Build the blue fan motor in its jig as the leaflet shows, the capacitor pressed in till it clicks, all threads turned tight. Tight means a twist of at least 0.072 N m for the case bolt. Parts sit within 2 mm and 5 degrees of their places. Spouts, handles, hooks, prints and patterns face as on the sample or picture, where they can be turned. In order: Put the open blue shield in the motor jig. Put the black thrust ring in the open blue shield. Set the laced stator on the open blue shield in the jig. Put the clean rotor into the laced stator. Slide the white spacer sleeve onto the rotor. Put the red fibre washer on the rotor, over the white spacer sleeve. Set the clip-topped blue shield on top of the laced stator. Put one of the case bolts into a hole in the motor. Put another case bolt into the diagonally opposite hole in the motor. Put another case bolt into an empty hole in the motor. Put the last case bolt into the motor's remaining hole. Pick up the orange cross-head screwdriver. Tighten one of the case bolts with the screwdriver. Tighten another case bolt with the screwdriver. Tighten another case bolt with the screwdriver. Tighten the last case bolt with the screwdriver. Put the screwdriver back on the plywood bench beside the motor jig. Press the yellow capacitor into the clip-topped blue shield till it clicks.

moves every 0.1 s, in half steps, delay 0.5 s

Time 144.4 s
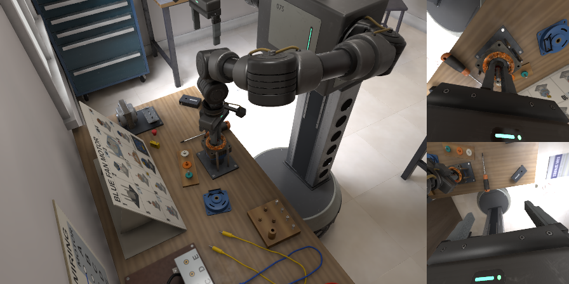C547 R489633489500600500446500584110e484542552 L494697435500600500452500412015e527603390

L500500500500500500505
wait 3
L500478500
L502452499500500500540
L500420493500494500540
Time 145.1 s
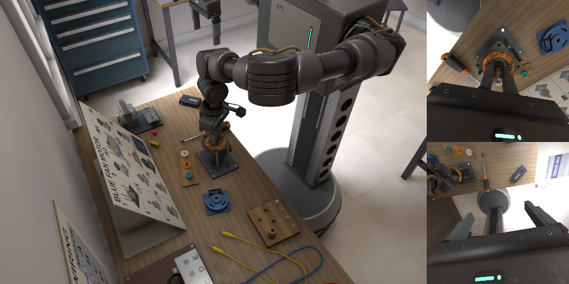C547 R489633489500600500446500584110e484542552 L494697435500600500452500412020e527603390

L501408483500486500540e532416499
L501422450500478500540e544422484
L501452415500472500529
L500480391502472499500
L501494381500472500500
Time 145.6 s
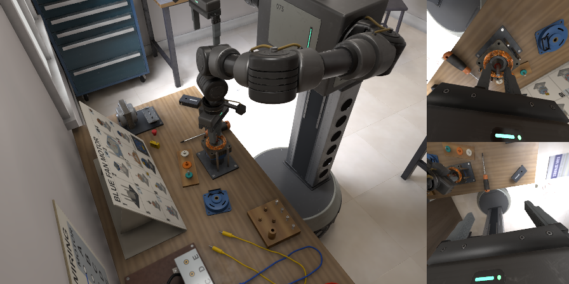C547 R489633489500600500446500584110e484542552 L494691435500600500453500412041e529597389

L501502381500472500500
L501506388500472500500e540510458
L502534405499470498500e525522468
L501564426497470499500
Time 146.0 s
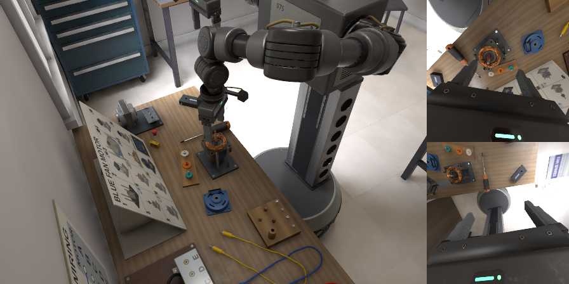C547 R489633490500600500446500584110e484542553 L494676423500600500468500405092e539587382

L500596458498470501500
L498608485498472501500
L499612498500474500500
L499604503500476500500
